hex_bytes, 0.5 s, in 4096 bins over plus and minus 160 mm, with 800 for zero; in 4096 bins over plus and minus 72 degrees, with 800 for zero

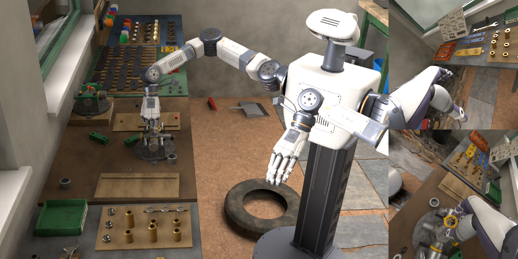R -151 944 1547, 4 98 21, 0 21 -98, 20, tips 15 22 124, 15 69 125, 7 45 63, -10 42 56, -22 42 51. L 266 783 1042, 0 100 0, 66 0 75, 96, tips 15 12 123, 21 -106 124, 4 -106 125, -13 -107 122, -28 -104 102. Base. Camera 1085, 0 52 85, 100 -1 0

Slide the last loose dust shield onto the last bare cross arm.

ABE6B58638F0548770F27800800800800800800800800800800800800800800800800800800800800800000800800800800800800800800800800800800800800800800800800
